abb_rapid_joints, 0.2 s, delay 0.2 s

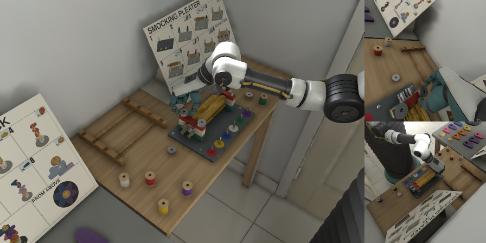R joints 29 12 72 14 -64 -4, 595 -323 97, 0 1 -100, 100 1 0, 17, tips 14 25 124, 16 69 125, 7 45 69, -10 42 62, -22 40 56. Torso joints 408. Base. Camera 536 402 789, 6 -70 -71, -99 -12 3
MoveAbsJ [28.7,12.0,72.4,13.6,-64.1,-4.4], vmax, fine, tool0;
g_MoveTo 16.9;
Set_thumb [13.8,25.3,124.2];
Set_index [16.4,69.2,124.9];
Set_middle [6.9,45.2,69.5];
Set_ring [-9.7,41.9,62.3];
Set_little [-21.8,40.2,55.9];
Set_torso [407.7];
Set_base [0.0,0.0,0.0];

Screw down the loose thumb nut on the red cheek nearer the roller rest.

MoveAbsJ [28.7,12.0,72.3,13.6,-64.1,-4.4], vmax, fine, tool0;
g_MoveTo 2.9;
Set_thumb [0.3,35.9,124.6];
Set_index [30.0,58.4,124.8];
Set_middle [6.9,45.1,69.1];
Set_ring [-9.7,41.9,62.0];
Set_little [-21.6,40.2,55.9];
Set_base [-0.2,0.1,0.0];
